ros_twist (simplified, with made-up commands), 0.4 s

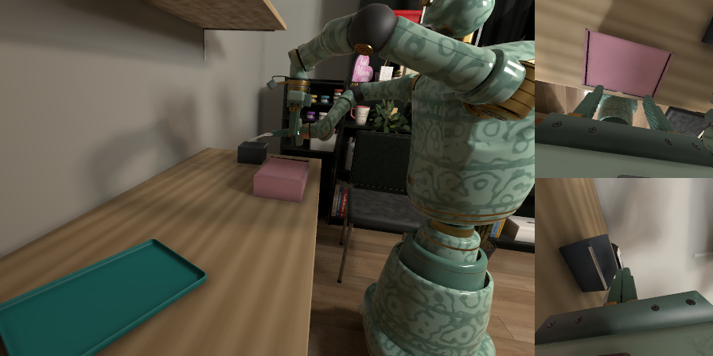R 659 -264 892, 99 1 -15, 15 0 99, 0. L 555 23 963, 3 1 -100, -3 -100 -1, 70. Base. Camera 484 918 1109, 15 -93 -34, -98 -18 5

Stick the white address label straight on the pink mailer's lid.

right_twist: {linear: {x: -0.027, y: 0.058, z: 0.004}, angular: {x: 0.00, y: 0.00, z: -0.02}}
right_gripper: {position: 0.000}
left_twist: {linear: {x: 0.000, y: 0.000, z: 0.000}, angular: {x: 0.00, y: 0.00, z: 0.00}}
left_gripper: {position: 0.070}
cmd_vel: {linear: {x: 0.000, y: 0.000}, angular: {z: 0.000}}
